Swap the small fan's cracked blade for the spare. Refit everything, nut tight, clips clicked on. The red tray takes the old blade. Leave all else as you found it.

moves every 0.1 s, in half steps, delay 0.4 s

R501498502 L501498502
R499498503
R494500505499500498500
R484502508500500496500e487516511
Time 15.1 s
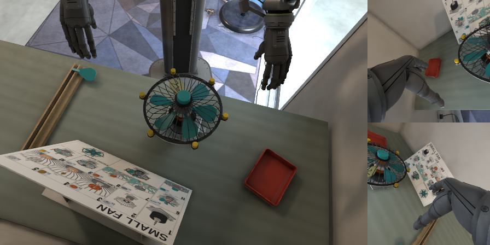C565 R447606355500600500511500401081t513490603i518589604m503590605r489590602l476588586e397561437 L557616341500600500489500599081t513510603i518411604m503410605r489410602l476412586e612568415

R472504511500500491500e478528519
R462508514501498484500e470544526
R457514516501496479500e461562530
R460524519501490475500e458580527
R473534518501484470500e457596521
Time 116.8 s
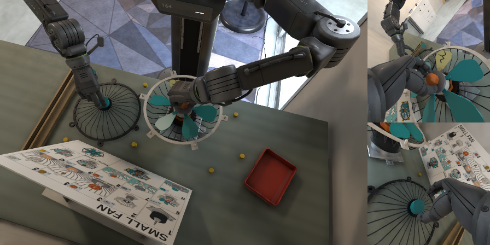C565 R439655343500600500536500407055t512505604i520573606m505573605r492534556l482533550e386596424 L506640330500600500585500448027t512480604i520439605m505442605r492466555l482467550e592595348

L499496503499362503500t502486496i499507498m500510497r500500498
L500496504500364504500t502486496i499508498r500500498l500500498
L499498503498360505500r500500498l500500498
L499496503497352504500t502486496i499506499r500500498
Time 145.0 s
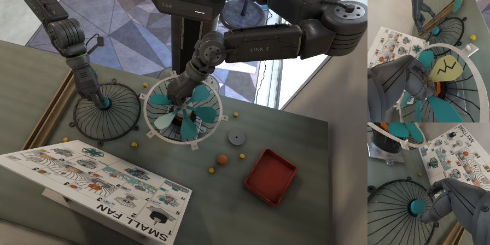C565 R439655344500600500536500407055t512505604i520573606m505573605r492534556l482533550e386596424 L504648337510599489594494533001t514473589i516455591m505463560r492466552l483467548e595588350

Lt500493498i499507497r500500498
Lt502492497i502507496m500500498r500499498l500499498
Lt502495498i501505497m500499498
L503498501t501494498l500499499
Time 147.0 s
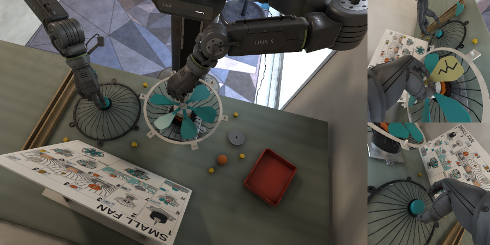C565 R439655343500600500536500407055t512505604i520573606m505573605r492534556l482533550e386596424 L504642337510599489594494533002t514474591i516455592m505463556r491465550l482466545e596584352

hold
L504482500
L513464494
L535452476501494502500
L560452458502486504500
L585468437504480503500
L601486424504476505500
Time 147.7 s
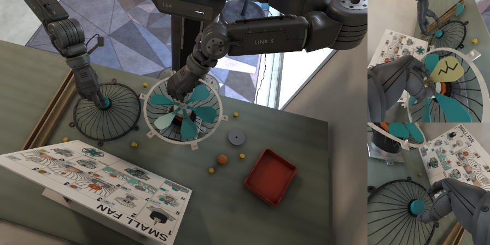C565 R439655343500600500536500407055t512505604i520573606m505573605r492534556l482533550e386596424 L504641337510599489594494533002t514474591i516455592m505463557r491465550l482466545e597583352

L609500418504474505500e568528545
L612508415503474505500e561528544
L614510414502474504500t501495499
L612510415502474504500t501495498i500505497m500500499
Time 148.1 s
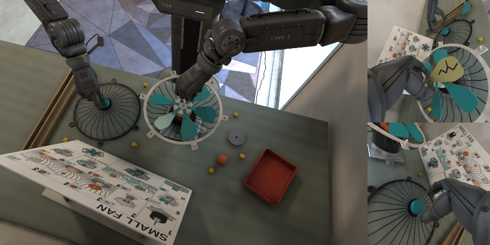C565 R439655344500600500537500407055t512505604i520573606m505573605r492534556l482533550e386596424 L512634331510599490592495539002t514474591i516455592m505463557r491465550l482466545e603584356

L613514417504474503500t501494498m500500498r500500499
L613518417504474505500i501506497r500499498l500499499
L609534418503474505500m500500498
L604548421500476504500m500500498r500499498l500499498e515524513
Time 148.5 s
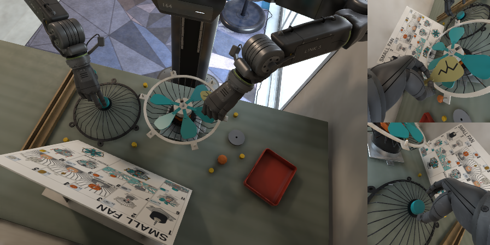C565 R439655343500600500536500407055t512505604i520573606m505573605r492534556l482533550e386596424 L530635317507600494586497552002t514474591i516455592m505463557r491465550l482466545e614589364

L601562424500476504500t501494497e506520504
L598568426500478504500
L597570429500478504500
L595572430500478504500
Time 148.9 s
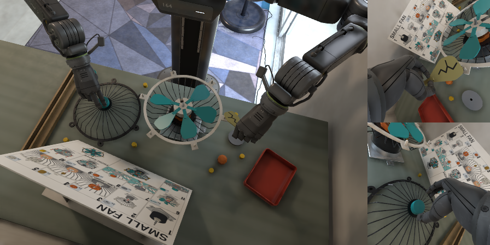C565 R439655343500600500536500407055t512505604i520573606m505573605r492534556l482533550e386596424 L551639301505600498576498565002t514473591i516455592m505463555r491464548l482465544e621595369

L589568432501478502500
L580560439501480502500
L563546452499484503500
L543534466498488501500
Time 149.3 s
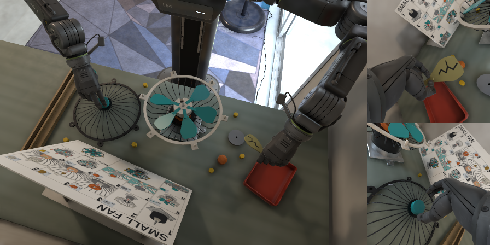C565 R439655343500600500536500407055t512505604i520573606m505573605r492534556l482533550e386596424 L567650289502600499567499574001t514473591i516455592m505463553r491464547l482465543e621598369

L524520482
L510508493
Lt501495498
Lt501497499i501504498l500500501
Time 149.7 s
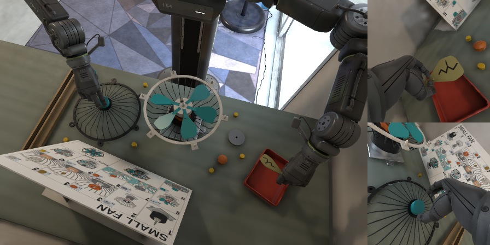C565 R439655343500600500536500407055t512505604i520573606m505573605r492534556l482533550e386596424 L580660279500600500559500581001t514473590i516455592m505463553r491464547l482465543e618602366

L498498501m500500502r500501502l501501502
hold
Lm500500503r500501502
hold
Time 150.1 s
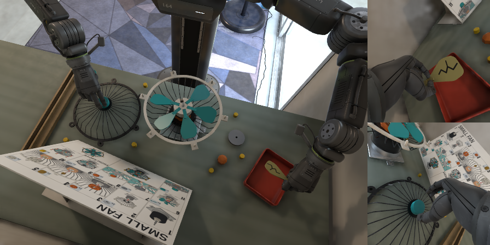C565 R439655343500600500536500407055t512505604i520573606m505573605r492534556l482533550e386596424 L582662277500600500557500582001t514473591i516455592m505463553r491464547l482465543e618603365

hold
L498512505
L496528506
L495542509
